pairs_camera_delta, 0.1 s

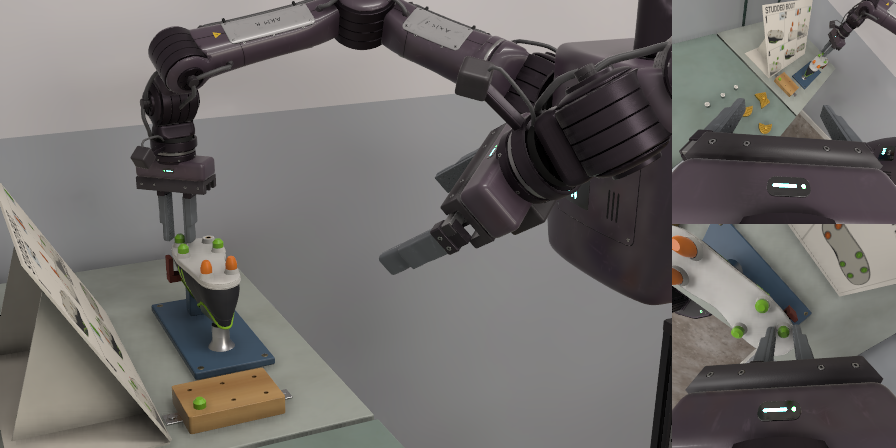R -241 14 1497, 0 94 34, -96 -9 26, 24. L 79 -6 862, -59 33 74, 47 -61 64, 110. Base. Camera 656, -1 -94 -33

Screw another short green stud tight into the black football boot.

R: position x=+0 y=+0 z=+0 rotation rx=+0.0 ry=-0.1 rz=-0.1 grip=-24 | L: position x=+0 y=+0 z=+0 rotation rx=+0.0 ry=+0.0 rz=+0.0 | base forward=+0 left=+0 turn_left=+0.0
